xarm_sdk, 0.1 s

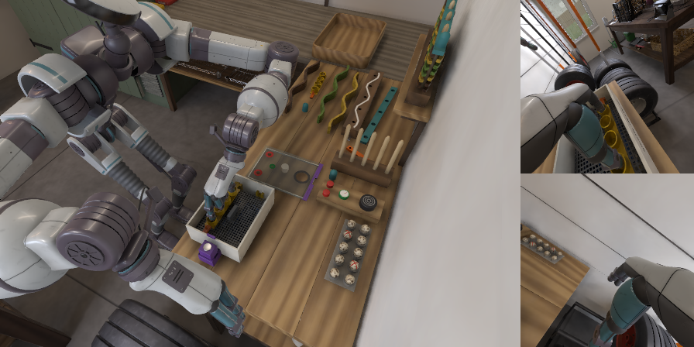R 750 -484 284, -1 0 -100, 100 0 -1, 119, tips 21 -14 152, 30 130 154, 6 130 155. L 571 -167 73, 0 1 -100, 1 100 1, 65, tips 22 -1 154, 22 -115 155, 9 -56 78. Base. Camera 930 -586 880, -29 56 -78, 90 44 -2
right.set_servo_cartesian([750.4, -484.3, 283.6, -179.5, 0.3, 90.1])
right.set_gripper_position(850)
right.move_thumb(21.3, -13.6, 151.9)
right.move_index(29.9, 129.6, 153.6)
right.move_middle(5.8, 130.3, 154.5)
left.set_servo_cartesian([570.6, -167.0, 73.2, 179.6, -0.2, 179.1])
left.set_gripper_position(462)
left.move_thumb(21.6, -0.7, 153.8)
left.move_index(21.5, -115.4, 155.0)
left.move_middle(8.7, -56.0, 78.4)
base.move(0.0, 0.0, 0.0)

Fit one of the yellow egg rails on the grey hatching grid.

right.move_thumb(21.2, -13.5, 151.9)
right.move_index(30.0, 129.5, 153.6)
right.move_middle(5.7, 130.2, 154.5)
left.set_servo_cartesian([570.6, -167.0, 68.1, 179.6, -0.2, 179.2])
left.set_gripper_position(354)
left.move_thumb(21.7, -15.1, 155.0)
left.move_index(22.3, -100.9, 156.3)
left.move_middle(8.7, -56.1, 78.4)
base.move(-0.1, -0.1, 0.0)
